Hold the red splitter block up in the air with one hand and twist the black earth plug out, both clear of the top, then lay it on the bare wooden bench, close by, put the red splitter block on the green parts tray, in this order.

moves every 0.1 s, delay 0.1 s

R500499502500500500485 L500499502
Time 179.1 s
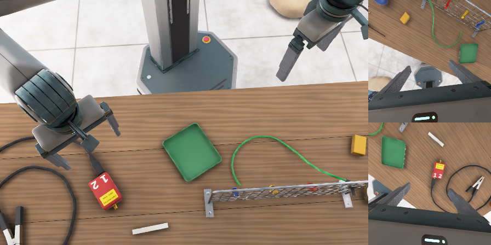C567 R444679307500600500421500439128e386622369 L571659355500600500421500439128e614604427

R499502502499500499500
R497506502498500499471
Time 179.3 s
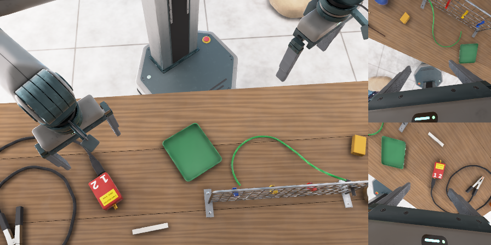C567 R445679307500600500421500439115e386622369 L571659355500600500421500439128e614604427

R495512503496500497500e489514508
R493518504494501496500e486509515
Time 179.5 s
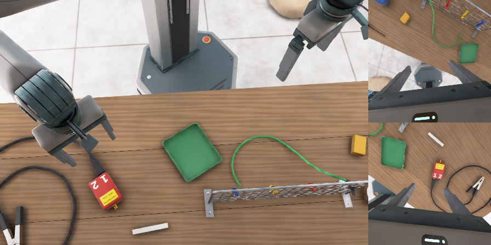C567 R444681307501600499421500439099e386623369 L571659355500600500421500439128e614604427

R492525505493501495485e484496524
R489533506491501494500e484481533
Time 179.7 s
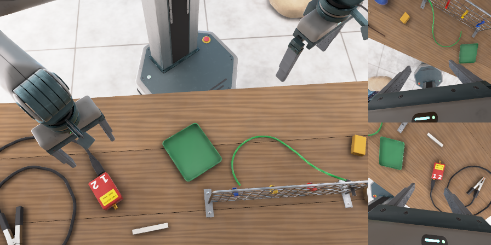C567 R443684307504600495421500439086e383625372 L571659355500600500421500439128e614604427

R486539507489501492494e483477540
R484544508487502491500
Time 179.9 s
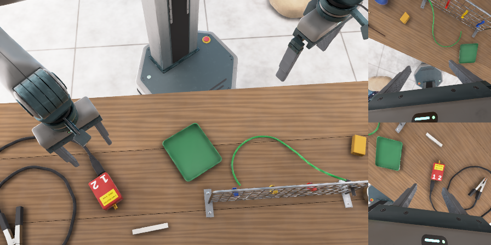C567 R441691308507599490420500439078e380622377 L571659355500600500421500439128e614604427

R484544508487502490500
R485540507488502491500
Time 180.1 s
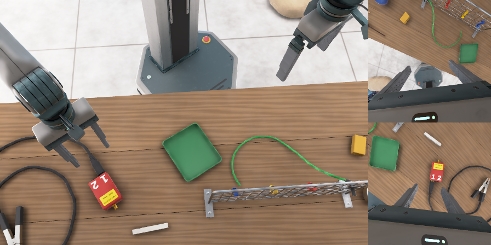C567 R438699309513598482420500441078e377618385 L571659355500600500421500439128e614604427

R488533505490501492500
R491523504493501495500
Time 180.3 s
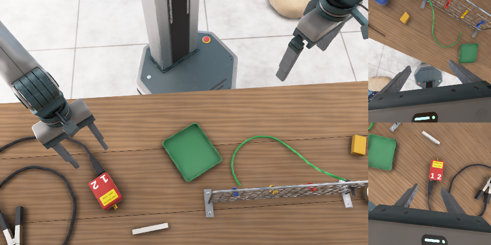C567 R435706310518595475419500441078e374617391 L570659355500600500421500439128e614604427

R495515504495500497500
R497507503
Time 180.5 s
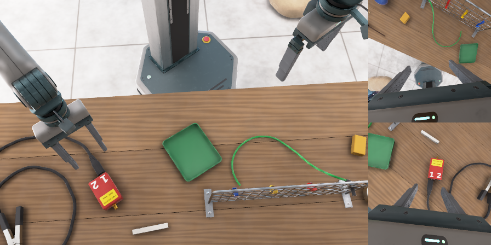C567 R434709310521594472419500442078e373617394 L570659355500600500421500439128e614604427

hold
hold
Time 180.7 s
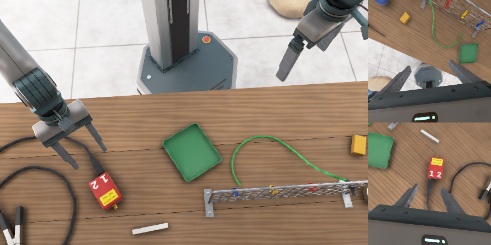C567 R434712311522593470419500441078e373617395 L571659355500600500421500439128e614604427

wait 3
R501498502
hold
hold
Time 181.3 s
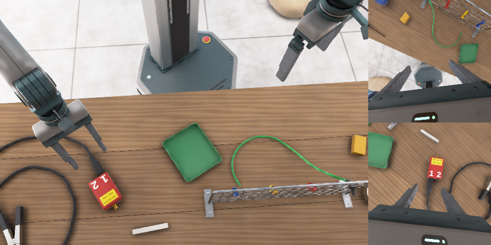C567 R433712311522593470419500441078e373617395 L571659355500600500421500439128e614604427

hold
R501502500499500499480
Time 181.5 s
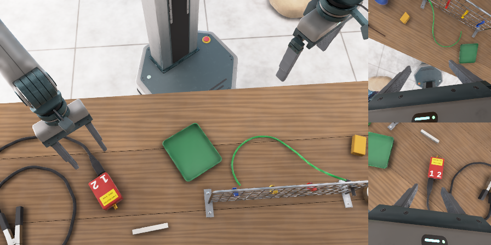C567 R434711311521593470419500441078e373616395 L571659355500600500421500439128e614604427

R502507499499500499474
R503514497
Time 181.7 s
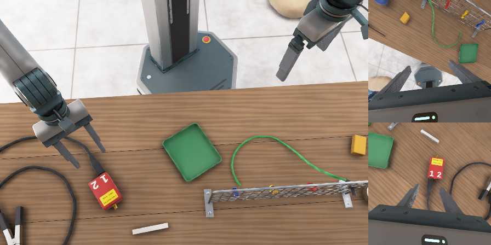C567 R434712311522593469419500441055e372617395 L571659355500600500421500439128e614604427

R505520495499500500496
R506525493
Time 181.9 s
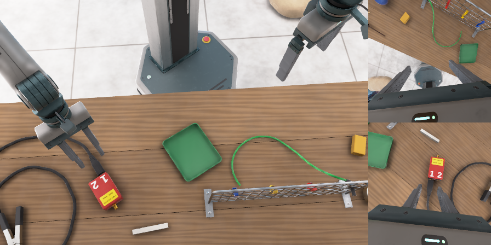C567 R434715310522592469419500441048e373618394 L571659355500600500421500439128e614604427

R507528493
R506524493499501499500
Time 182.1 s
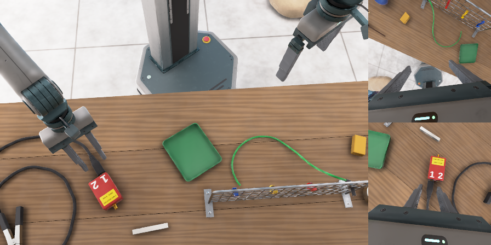C567 R435720308522592469419500441048e373620391 L571659355500600500421500439128e614604427

R505520495
R503513496
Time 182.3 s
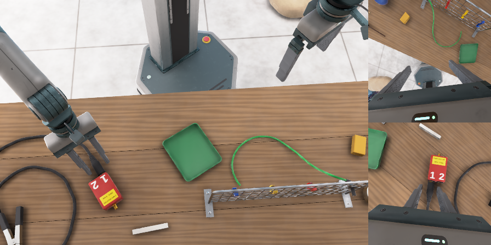C567 R436723307523592469419500442048e374622388 L571659355500600500421500439128e614604427

R502508498
R501503499
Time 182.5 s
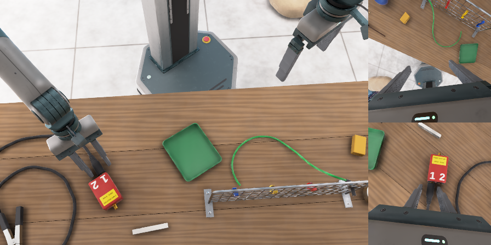C567 R437727306523592468418500442048e374624387 L571659355500600500421500439128e614604427

hold
hold
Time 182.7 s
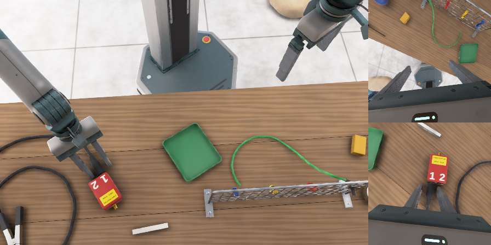C567 R437727306523592468418500442048e374624386 L571659355500600500421500439128e614604427

R501499502500500500460
R501499502500500500460
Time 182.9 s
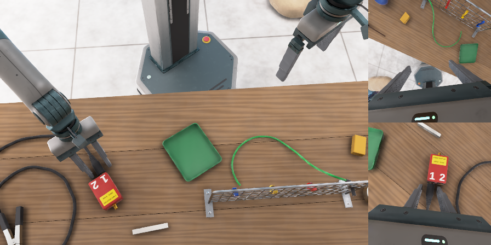C567 R437727306523592468418500442048e374624386 L571659355500600500421500439128e614604427

R500499501500500500460
R500499501500499500490
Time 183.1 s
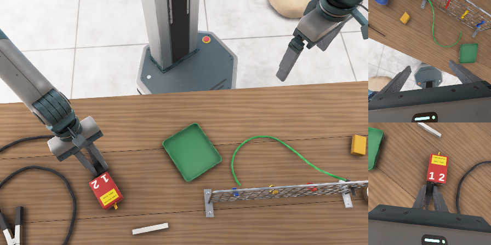C567 R437728306523592468418500442023e374624386 L571659355500600500421500439128e614604427

R500499501500499500490
R500499501500500500490
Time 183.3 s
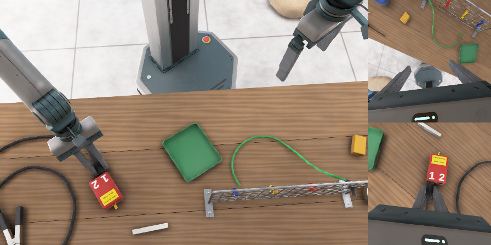C567 R437728306523592468419500442023e374624386 L571659355500600500421500439128e614604427

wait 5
R501495501
R501491501
R501485501
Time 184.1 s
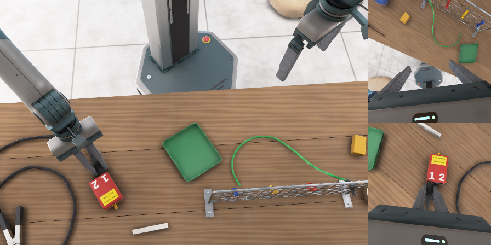C567 R437727306523592468419500442023e374624386 L571659355500600500421500439128e614604427

R500479501
R500475502
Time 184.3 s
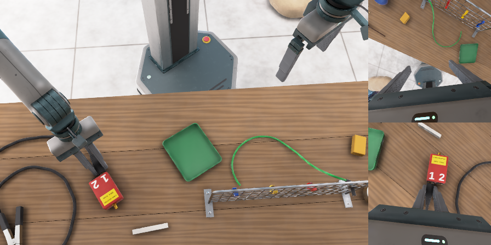C567 R437726306523592469419500442023e374624386 L571659355500600500421500439128e614604427

R500474502
R500478501
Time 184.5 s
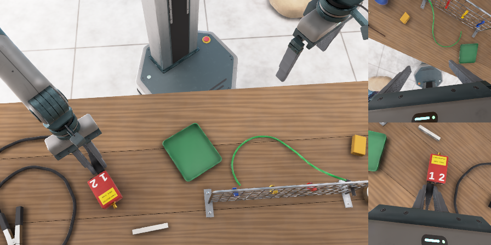C567 R437722306523592469419500442023e374622388 L571659355500600500421500439128e614604427

R500483501
R500489501499500500500
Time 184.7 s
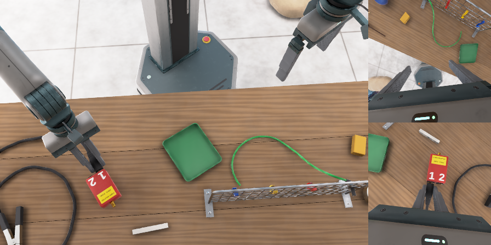C567 R437718306523592469419500442023e374621389 L571659355500600500421500439128e614604427

R500494501
hold
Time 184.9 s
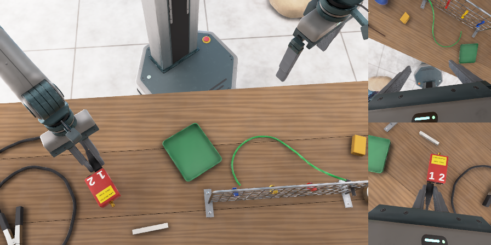C567 R437716306523592469419500442023e374621390 L571659355500600500421500439128e614604427

hold
R502496503499498500500 L497499501498502500497
R504493505499495500500 L492500501497504501494
